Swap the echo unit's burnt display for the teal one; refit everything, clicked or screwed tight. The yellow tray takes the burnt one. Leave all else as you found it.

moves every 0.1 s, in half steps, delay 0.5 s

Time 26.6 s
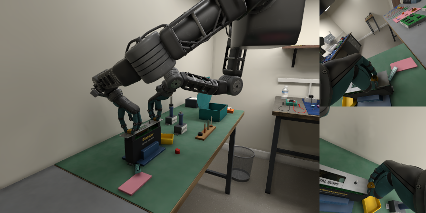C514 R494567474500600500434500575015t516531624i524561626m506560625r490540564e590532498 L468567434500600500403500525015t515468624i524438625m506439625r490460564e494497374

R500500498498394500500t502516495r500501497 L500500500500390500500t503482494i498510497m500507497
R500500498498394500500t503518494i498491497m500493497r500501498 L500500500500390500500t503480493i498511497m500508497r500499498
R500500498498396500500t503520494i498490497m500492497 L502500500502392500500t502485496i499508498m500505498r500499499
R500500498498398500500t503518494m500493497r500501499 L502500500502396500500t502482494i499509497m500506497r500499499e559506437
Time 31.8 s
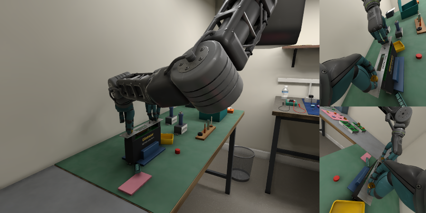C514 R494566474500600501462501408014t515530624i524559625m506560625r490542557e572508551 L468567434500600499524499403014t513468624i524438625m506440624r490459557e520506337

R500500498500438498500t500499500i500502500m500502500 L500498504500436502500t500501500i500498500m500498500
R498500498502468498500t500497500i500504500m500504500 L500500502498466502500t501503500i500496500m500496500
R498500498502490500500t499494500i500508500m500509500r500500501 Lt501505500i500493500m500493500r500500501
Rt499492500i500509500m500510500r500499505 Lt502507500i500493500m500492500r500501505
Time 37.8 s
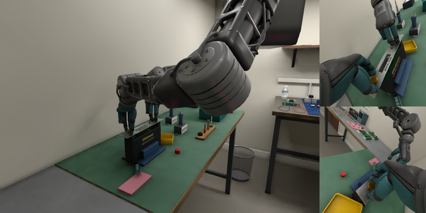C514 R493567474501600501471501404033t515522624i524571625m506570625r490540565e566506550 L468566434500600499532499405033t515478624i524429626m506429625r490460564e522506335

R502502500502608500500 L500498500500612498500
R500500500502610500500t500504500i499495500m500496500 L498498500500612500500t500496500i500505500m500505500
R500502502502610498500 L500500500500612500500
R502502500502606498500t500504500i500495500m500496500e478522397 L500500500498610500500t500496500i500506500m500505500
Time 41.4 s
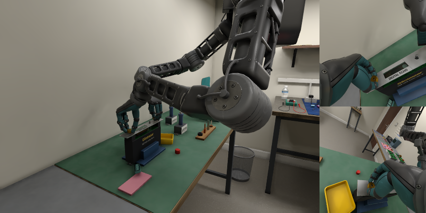C514 R493566474500600500552500415014t516531624i524560625m506560624r490542556e551502542 L468566434500600501591501458014t515469624i524440626m506441625r490458556e538520344

R500500500500588500500t499493500m500508501r500499505 L500502502500592498500i500491500m500490500r500501505
R500500500500602500500t499497500r500498506e574512554 L498500498500602498500t500503500m500494500r500501506
R500500500500604500500r500499506 L498498498500598498500i500499500r500501506
R500500500500600500500r500500505 L498498498502592500500t500499500r500501505
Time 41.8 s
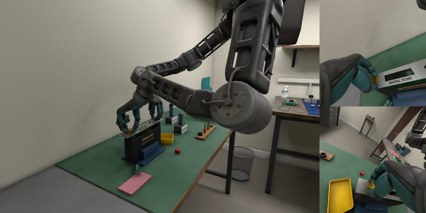C514 R493566474500600500562500421018t516528624i524562625m506562624r490542556e546501538 L468566434500600500595501469019t514472624i524438626m506439625r490458556e542524350

R502500500498598500500i499500500r500500503e579534510 L500500500502590498500
R500500500498598500500 L500500498500590498500
R500500500500598500500m500501500e572550474 L500500500500592498500r500500501e453494542
R498498502502598500500 L500500502502598498500
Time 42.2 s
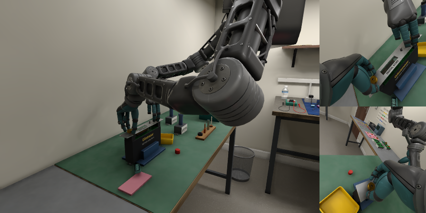C514 R493566474500600500511500401033t515522624i524571626m506570625r490541561e559504547 L469567434500600499564500423034t515478624i524429626m506429625r490459561e530513338

R500500500500602500500 L500500502502604498500
R500502500500606500500 L498500500500608500500
R500502500502608500500 L500500502500612500500
R500500502502608500500t500504500i500495500m500495500 L500500502498612500500t500496500i500506499m500505500
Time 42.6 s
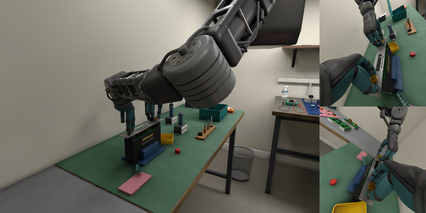C514 R494566474500600500436500424033t515522624i523571626m506570625r490540566e575509551 L469566434500600499495499400033t515477624i524429626m506429625r490460565e516504337

R500500502502610498500 L500498500498612500500
R502502500502604498500t500504500i500494500m500495500e491528378 L500498500498606500500t500496500i500506500m500505500
R504502496502584498500t500503500i500494500m500495500 L498500498498586500500t500497500i500504500m500505500
R502500498502560498500t500503500i500494500m500495500 L498500500498562500500t500497500i500504500m500505500
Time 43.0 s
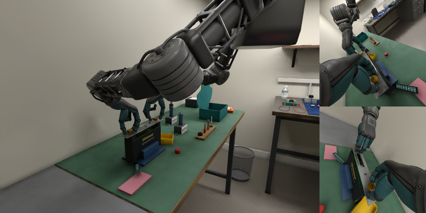C514 R494566474500600499401500487034t515522624i523571625m506571625r490540566e587522538 L468566434500600501427500431033t515477624i524429626m506429625r490460566e506503351

R502502498502536498500t500503500i500494500m500495500 L500500500498536500500t500497500i500505500m500505500
R502502498502510498500t500504500i500494500m500495500 L500500500498510502500t500496500i499500500m500505500
R502502500502478500500t500499500i500498499m500499500 L500502500500478502500t499500500i499501500m500501500
R502502500500448500500t501507498i499495498m500496498r500500499 L500502500500448500500t500492498i499505498m500504498r500500499
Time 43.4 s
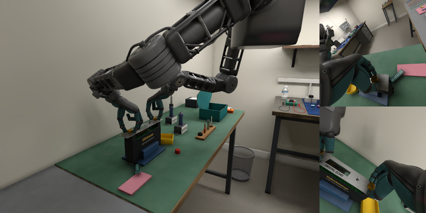C514 R493566474500600499415500552025t515526624i523566626m506566625r490540566e590531513 L469566434500600501400500495024t515473624i524435625m506434625r490460566e496500369

R502502498500420500500t501516495i498492496m500493496r500500497e513488593 L500502500500418500500t501485495i499510497m500508496r500500497e518514446
R500502498500402500500t502521494i498488496m500491496 L500502500500398500500t503480493i498512496m500510495
R500500500500394500500r500500497 L500500498500390500500t503483495i498510497m499508497r500500497
R500500498498392500500t502520493r500500497 L500500498500390500500t504482494i498511496m499508496r500500497
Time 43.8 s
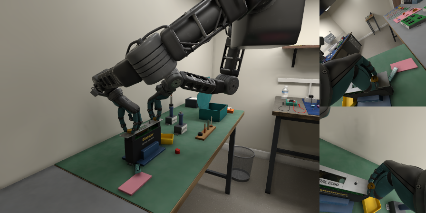C514 R493566474500600500432500573017t515529624i524560626m506561626r490540566e587531503 L468566434500600500402500522018t515471624i524437626m506439626r490460566e494498374

R500500498498392500500m499491496e465440615 L500500498500388500500t504481494r500500497
R500500498498392500500r500500497 L500500498502388502500r500500497
R500500500498394498500 L502500498502392502500m500507497r500499497
R500500500498398498500r500501497 L502500500502398500500
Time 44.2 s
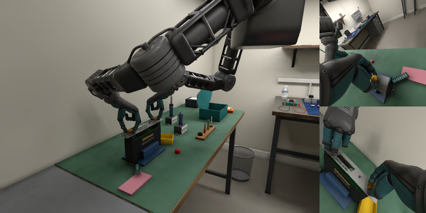C514 R493566474500600501402500522014t515530624i524559625m506560625r490540563e590529520 L468566434500600500408500461014t514469624i524439625m507440625r490460563e498501364

R500502500498400500500e432452529 L502500500500404500500
R500502500498400500500 L502500500500410502500t505481493r500499498e556520472
R500500498500398500500t501520494r500501499 L502500502500410502500e570544495
R500500498500394498500 L504500502500404502500
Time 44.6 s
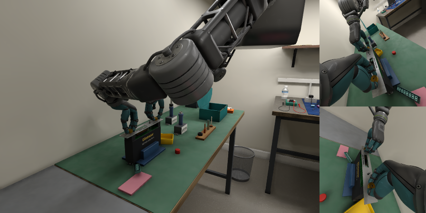C514 R494566474500600501411500455014t515530624i524559625m506560625r490540560e584518543 L468566434500600499456499410014t514469624i524439625m506441624r490460560e510504346

R500500498500392498500 L502500502500398502500r500499499
R500500498500394500500t501516495i498491497m500494498r500501499 L502500502500394502500t504485495i498508497m500505497
R500500498500408500500t500506498i499497499m500498499r500501500 L502500504500406502500t501494498i499503499m500502499
R500500498500430498500t500499500i500501500m500501500r500499500 L502500504500428502500t500501500i500499500m500499500r500501501
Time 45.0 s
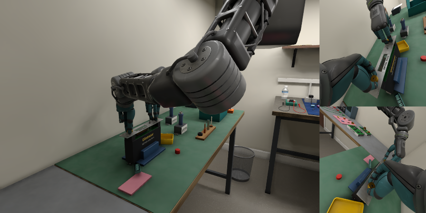C514 R494566474500600500464500407014t516530624i524559626m506559625r490541557e570507551 L468566434500600499525499403014t514469624i524439625m506441624r490459557e521506336

R498500498500460498500t500497500i500503500m500503500r500499501 L502498502500458500500t500502500i501497500m500497500
R500500500500484500500t499496500i500505500m500505500 Lt501504500i500495500m500495500
Rt499492500i500511499m500510500r500499504 L500500502t502507500i500492500m500490500r500501504
R500500500t499495500r500499505 L500500502498500502500t501505501r500501505
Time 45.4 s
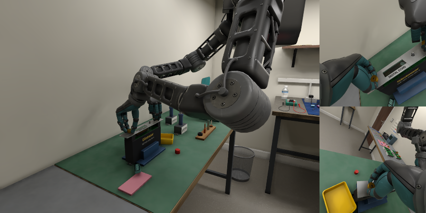C514 R494566474499600500546501411014t516530624i524559626m506559625r490543556e553503543 L468566434500600500588500452015t514469624i524439625m506441624r490457556e537519343

Rt500499500i500505500r500499506 Lm500495501r500501506
Rr500500505 Lr500501505
R500500500500502500500r500500504 L500502500500502500500r500500504
R500500500500522500500 L500502500500522498500
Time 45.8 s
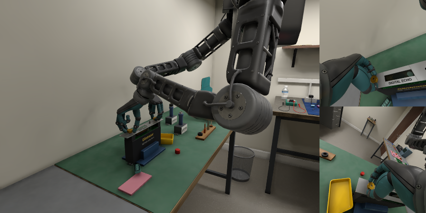C514 R494566474500600499567500425023t515525624i524564626m506564625r490542557e546501537 L468566434500600501597500476023t514473624i524435625m506436624r490458557e543525352

R500502500502546500500 L500500500500548498500
R500502500502574500500 L500498498500578500500
R500500500500594500500 L500500500500598500500
R500500500498604500500 L500500500500604500500
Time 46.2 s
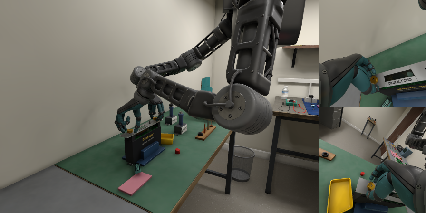C514 R493566474500600500567500425033t515523624i524571625m506571625r490540564e546501537 L468566434500600500597500476033t514478625i524429625m506429625r490460564e544525352

R500500500498606500500 L498500500502600500500
R500500500500604500500 L498498498502594498500
R500498500500600500500e578534502 L498498498502588498500e443470512
R500498500498600500500 L500500500502592498500
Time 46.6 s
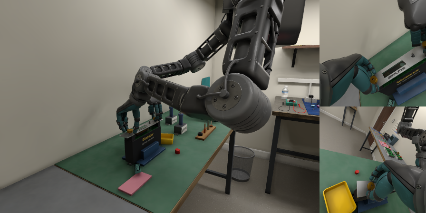C514 R493566474500600501532501405033t515523624i524571625m506571625r490540566e553503542 L469566434500600499579500438033t514478625i524429625m506429625r490459566e538520344

R502502500498600500500e573556460 L502502500500598498500
R498500500500602500500 L500498502500604500500
R498500500502606500500 L500498502500610500500
R500500500502608500500 L500500502500612498500
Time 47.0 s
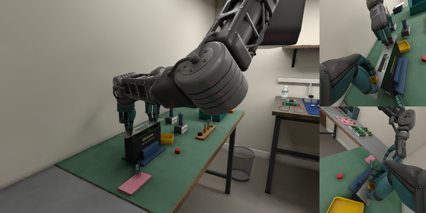C514 R493566474500600501458501409033t515523624i524571625m506571625r490540566e569507551 L468566434500600499519499402033t514478625i524429625m506429625r490459566e521506336

R500500500502608500500t500501500i500497500m501499500 L500500500500612498500t501497500i500501501m500503500
R500500500502608500500t500504500i500495500m501496500 L500500500500612500500t501494500i500504501m500505500
R502502498502608498500i500495500e485526391 L500500500498610500500i500505500m500505500
R504502498502594498500t500504500i500495500m500496500e468512420 L498500500498594500500t500495500i500507500m500505500
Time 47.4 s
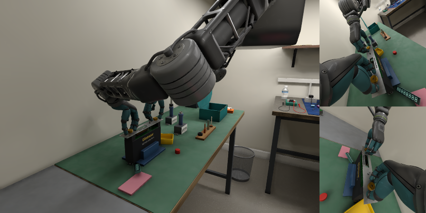C514 R493566474500600499408500461033t515523624i524571625m506571625r490540566e584518543 L468566434500600500449500414033t514478625i524429625m506429625r490459566e510504345

R500498500504572500500t500503500i500495500m500496500 L498498502498572502500t499500500i500506500m500505500
R502500498502544498500t500503500i500495500m500496500 L500500500498546502500t500501500i500506500m500505500
R502502496500520498500t500499500i500494500m500496500 L500502500498522500500i500501500m500505500
R500502500500490500500i500499499m500496500 L498502500500492500500m500505500
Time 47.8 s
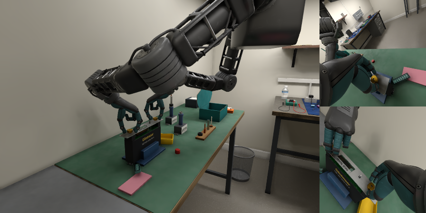C514 R493566474500600499407500537027t515525624i524567625m507568625r490540566e591529520 L469566434500600501402500478026t515474625i524432626m506433625r490459566e499501363

R500502500500462500500t500505499i499497499m500499500 L500502500500460500500t500493498i499506498m500503498
R502502500500432500500t501513497i499494498m499496498r500500498 L500502498500428500500t501485496i498510497m500506496r500500498
R500500498500408500500t502520494i498490497m499493496r500500497 L498500500500404502500t502479493i498513496m500509495r500500497
R500500500500396500500t501520493i498490496m499492496r500500497 L500500500500392502500t502482495i498510497r500500497e536518417
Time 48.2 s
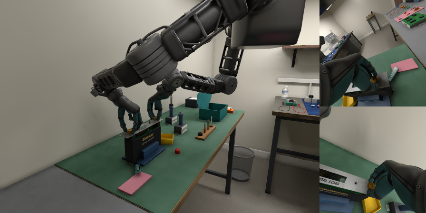C514 R493566474500600499433500574019t515529624i524562626m507564625r490540566e586531506 L468566434500600500403500524019t515472625i524438626m506439626r490459566e495498374

R498500500500392500500t501518494i498490496r500500497 L500500500500388500500r500500497
R498500500498392500500t501519494i498489496m500492497r500500497 L498500500500390500500m499508497r500500497
R498498500498392500500r500500497 L500500500502390500500t503480493i498511496m499509496r500500497
R498498500498394500500r500501497 L500500498502392500500r500499497
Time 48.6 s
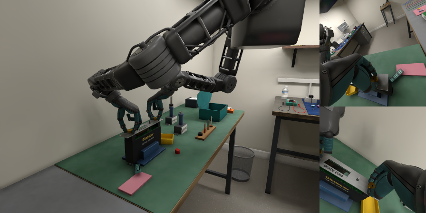C514 R494566474500600500412500547015t516530624i524560625m506562625r490540564e588530513 L468566434500600500401500488015t515470624i524439625m506440625r490459564e496500370

R500500498498396500500 L500500498500394500500t503482494i498510497m500507497r500499497
R500500500498398500500 L500500500500400500500t503480493i498511496m500508496
R498500500498400500500r500501498 L500500500502408502500r500499498
R498500498498402500500e431474493 L500500500500412502500
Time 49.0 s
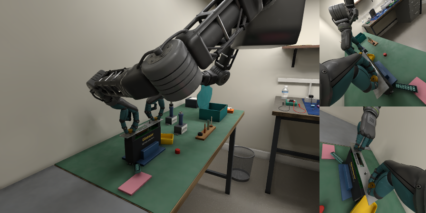C514 R494566474501600501404501472014t516531624i524560625m506561624r490541560e587522536 L468566434500600499440499420014t515470624i524440626m506441625r490459560e505504352

R498500498498400498500 L502500500500410500500r500499499
R500500498500396498500 L502500502500406500500
R500500498500394500500 L500500502500398500500
R500498498498402500500t499520494m500494498r500501499 L500500502500400500500
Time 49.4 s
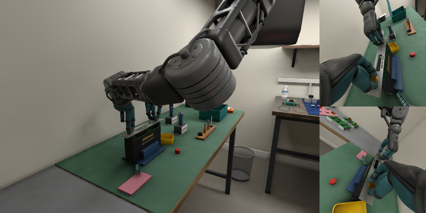C514 R494566474500600501449501414014t516531624i524560625m506561624r490542558e575509551 L468566434500600499511499401014t515469624i525440626m506440625r490458557e517505338

R500498498500422498500 L500500500500418502500t505480493i497510496
R500500496500446498500t500511497i499494499m500496499 L500500500498444500500t503489497i498506498m500505498
R500500496500470500500t501501500i500499500m500499500r500499501 L500500502498470500500t500499500i500501500m500501500
R500500496500498500500t501498500i500502500m500501500 L500500502498498500500t499502500i501498500m500498500
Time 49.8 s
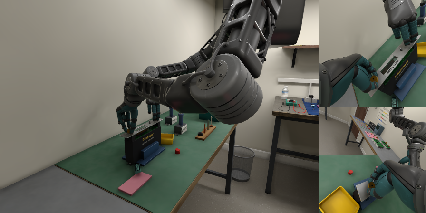C514 R494566474500600501520501402014t516531624i524560625m506560624r490542556e560504547 L468566434500600500570500429014t514469624i525441625m506440625r490457556e528511337

R500500498502530500500t500496499i500504499m500504499 L502500500498530500500t500503500i501496500m500496500
R500502498502560500500t499494500i500509500m500508500r500499502 L500500500500562498500t501508500i500489500m500491500r500501502
R500502498500586500500t499494500i500510500m500508501r500499505 L500502500500590498500m500491500r500501505
R498500500500600500500t499497500i500506500r500499505e574514552 L500502500500602498500t501503500i499494500r500503506
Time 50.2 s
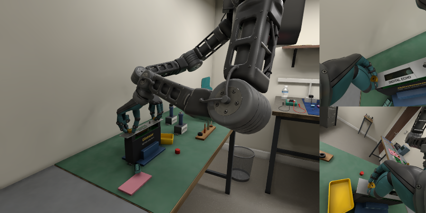C514 R494566474500600499564500424015t516530624i524560625m506561625r490543555e547502538 L468566434500600501596500473015t514470624i524440625m506440625r490457556e540523348

R498498502500604500500r500499506 L500500498500600500500r500502506
R500498502500602500500m500501500r500499505 L498500498502594500500t501499500i499500500m501500500r500501505
R502500500498600500500e575524516 L500500498502590498500e442462503
R500500498498598500500e579544490 L500500500500590498500
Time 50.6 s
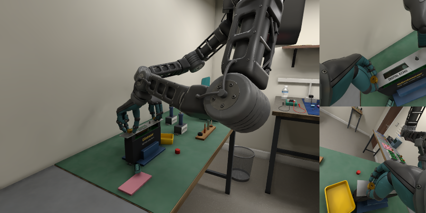C514 R494566474500600500540501408027t516524624i524567625m506567624r490542558e551503541 L468566434500600500584500446029t514476624i525432625m506433625r490458557e537520344

R500500500500598500500 L500500502500596498500r500500501
R500500500500602500500 L498500500500600498500
R498500500500606500500 L500498500500606498500
R500502502502608500500 L502500500500610500500
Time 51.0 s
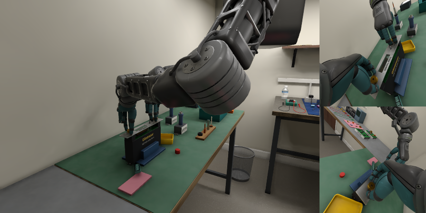C514 R494566474500600501467501406033t515523624i524571625m506570625r490540565e567506551 L468566434499600500529500404033t515477624i524429625m506429625r490460565e522506335

R500500502502608500500 L500500500500612500500
R500500500502608500500t500504500i500496500m500495500 L500500502500612500500t500495500i500505500m500504500
R500502500502608500500 L500500502500612500500
R502502500502604498500t500504500i500496500m500495500 L498500500498608500500t500496500i500506500m500504500
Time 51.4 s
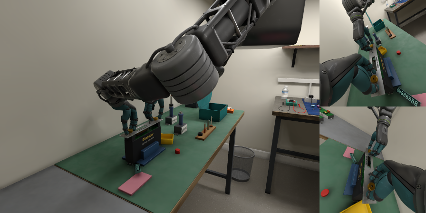C514 R494566474500600500413500451033t515523624i524571625m506570625r490540566e582515546 L468566434500600500460500408033t515477624i524429625m507429625r490460566e511503342

R504500500502588498500t500503500i500496500m500495500 L498500498498590500500t500496500i500506500m500504500
R502500498502564498500t500503500i500496500m500495500 L500500500498566500500i500506500m500504500
R502502498502534498500t500503500i500496500m500495500 L502502500498534500500t500496500i500501499m500504500
R502502498502512498500t500504500i500496500m500495500 Lt500501500m500504500
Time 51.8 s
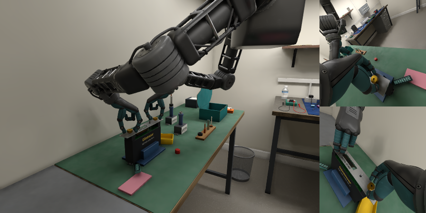C514 R493566474500600499404500527028t515525624i524569625m506568625r490540566e591528525 L469566434500600501406500467028t515475624i524432626m507432625r490460566e500501360

Rt500499500i500496500m500500499 Li500499500m500505500
R500500498i500496500m500501499 L500500500t500495499i499504500m500501500
R500500498500494500500t500506498i499498499m500495498e497500512 L500500500500494502500t501487497i499507499m499504498r500500498
R500500498500474500500t501514496i498495498m500491497r500500497e505500536 L498500500500474502500m499504497r500500497
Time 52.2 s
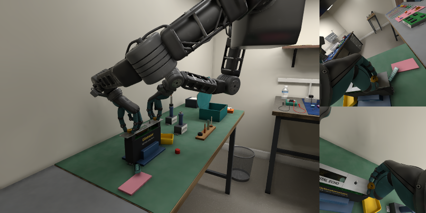C514 R493566474499600499433500574019t515528624i524564625m506562625r490540566e589532503 L469566434501600501403501524019t515471624i524438626m507437625r490460566e494497373

R500500500500448500500t501512497m500492498 L500500500500448500500t501487496i499507497m499506497r500500497
R500500500500420500500t501513497i499494498m500492497r500500497 L500500500500418500500t502487496i498508497m500506497r500500497e518512446
R500500498500402500500t500514497r500500497 L500500500500398500500t502485495i498509497m500507497r500500497
R500500498498394500500t500514496e500466622 L500500500500390500500m500506498r500500497
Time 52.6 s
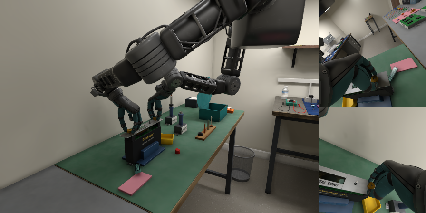C514 R493566474500600500434500575018t515528624i524561626m506562625r490540566e588532501 L469566434500600500403500525017t515470624i524438626m507438626r490460566e494497374

R500500498498392500500t500515496i499494498m500492497r500500497 L500500500500390500500t502483495m500507498r500499497
R500500498498392500500r500501497 L500500500500390500500t502482494i498510497r500499497
R500502498498394500500t501517495i499493498m499490496 L502500498502390500500t502480493i498511497m500507497
R500502498498396500500t501518494r500501498 L500500498502392500500t503479493m500508497r500499498
